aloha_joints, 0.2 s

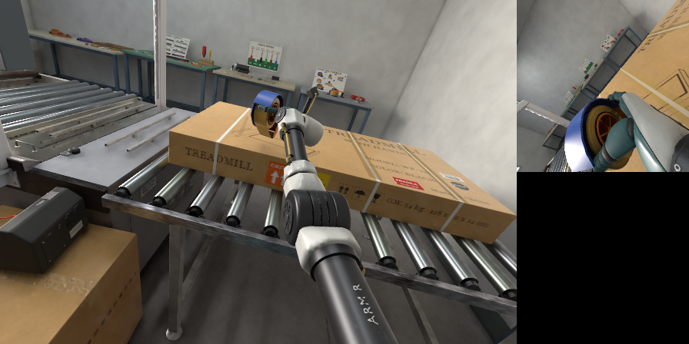R joints 99 37 27 27 -28 73, 780 -666 197, 98 22 -3, 21 -97 -12, 96, tips 18 -18 119, 22 113 118, 4 116 119, -13 121 113, -28 112 97. Torso joints 130. Base. Head -42 16. Camera 208 -67 383, 60 -64 -47, -64 -74 19
[1.727, 0.644, 0.476, 0.475, -0.497, 1.282, 1.00, 0.018, -0.018, 0.119, 0.022, 0.113, 0.118, 0.004, 0.116, 0.119, -0.013, 0.121, 0.113, -0.028, 0.112, 0.097, 0.130, 0.000, 0.000, 0.000, -0.734, 0.280]

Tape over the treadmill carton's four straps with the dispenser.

[1.725, 0.644, 0.480, 0.474, -0.498, 1.284, 1.00, 0.019, 0.009, 0.126, 0.021, 0.094, 0.124, 0.004, 0.108, 0.120, -0.012, 0.112, 0.117, -0.028, 0.112, 0.097, 0.130, 0.022, -0.017, 0.003, -0.736, 0.280]
